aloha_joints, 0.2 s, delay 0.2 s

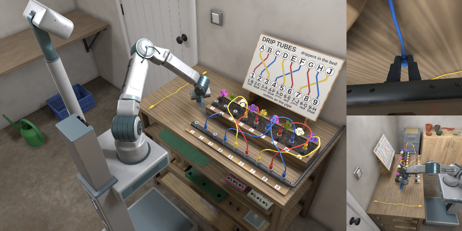R joints -38 58 -53 110 -84 -60 56, 603 76 30, 28 38 -88, -81 59 -1, 12. Torso joints 573. Base. Camera -359 -851 1149, 46 57 -68, 72 -69 -9
[-0.668, 1.013, -0.927, 1.921, -1.462, -1.054, 0.977, 0.11, 0.573, 0.000, 0.000, 0.000]

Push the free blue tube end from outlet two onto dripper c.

[-0.889, 0.931, -1.177, 1.920, -1.790, -0.967, 1.001, 0.00, 0.574, 0.000, 0.000, 0.000]
